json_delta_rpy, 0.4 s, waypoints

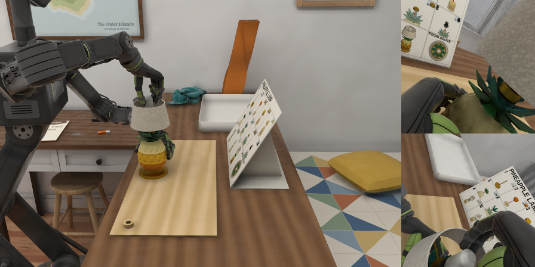R 420 -116 276, 1 1 -100, 77 64 1, 26, tips 15 27 124, 24 68 125, 6 68 125, -10 40 66, -22 39 59. L 422 -108 89, -24 -91 -34, -97 26 0, 96, tips 15 10 124, 21 -103 125, 4 -101 125, -12 -100 122, -28 -98 106. Base. Camera 458 -1341 650, 10 92 -38, 99 -11 -1

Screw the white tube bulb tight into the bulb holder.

{"right": {"position": {"x": 0.1, "y": 0.1, "z": 0.4}, "rotation": {"roll": 0.0, "pitch": 0.0, "yaw": -3.3}, "grip": 0.20, "thumb": {"thumb_x": -0.1, "thumb_y": 2.7, "thumb_z": -0.1}, "index": {"index_x": 0.3, "index_y": -5.1, "index_z": 0.0}, "middle": {"middle_x": 0.0, "middle_y": -5.3, "middle_z": 0.4}, "ring": {"ring_x": 0.0, "ring_y": 0.0, "ring_z": 0.1}, "little": {"little_x": 0.3, "little_y": 0.0, "little_z": -1.4}}, "left": {"position": {"x": -0.4, "y": -0.9, "z": -1.3}, "rotation": {"roll": 0.1, "pitch": 0.1, "yaw": -0.2}, "grip": 0.85, "thumb": {"thumb_x": -1.2, "thumb_y": -12.7, "thumb_z": 3.1}, "index": {"index_x": -0.8, "index_y": 3.9, "index_z": 0.9}, "middle": {"middle_x": 0.2, "middle_y": 4.8, "middle_z": 0.6}, "ring": {"ring_x": 0.3, "ring_y": 1.8, "ring_z": 0.1}, "little": {"little_x": -0.3, "little_y": -0.1, "little_z": -0.3}}, "base": {"forward": 0.2, "left": -0.6, "turn_left": 0.0}}
